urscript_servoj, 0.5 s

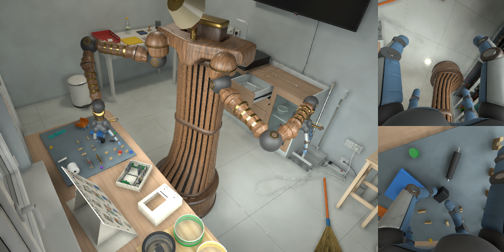R joints 64 100 -131 123 70 -54 48, 495 -404 43, 2 -9 -100, 96 27 -1, 35, tips 0 -27 179, 146 0 157, 0 27 179, -146 0 158. L joints 62 76 87 115 -79 -99 53, -152 714 211, 0 0 -100, 66 75 0, 195, tips 0 110 179, 110 0 179, 0 -110 179, -110 0 179. Torso joints 348. Base. Camera 1322 837 1279, -66 -42 -62, -58 82 6
servoj([1.1245, 1.7507, -2.2914, 2.1487, 1.2248, -0.9433, 0.8317]) # right
rq_move(210) # right
set_thumb([0.000, -0.027, 0.179]) # right
set_index([0.146, 0.000, 0.157]) # right
set_middle([0.000, 0.027, 0.179]) # right
set_ring([-0.146, 0.000, 0.158]) # right
servoj([1.0767, 1.3252, 1.5160, 2.0115, -1.3738, -1.7262, 0.9247]) # left
rq_move(0) # left
set_thumb([0.000, 0.110, 0.179]) # left
set_index([0.110, 0.000, 0.179]) # left
set_middle([0.000, -0.110, 0.179]) # left
set_ring([-0.110, 0.000, 0.179]) # left
set_torso([0.348])
set_base([0.000, 0.000, 0.0000])

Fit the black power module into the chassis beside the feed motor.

servoj([1.1250, 1.7505, -2.2914, 2.1484, 1.2238, -0.9432, 0.8322]) # right
rq_move(244) # right
set_thumb([0.000, -0.018, 0.179]) # right
set_middle([0.000, 0.019, 0.179]) # right
set_base([0.000, 0.000, 0.0002])
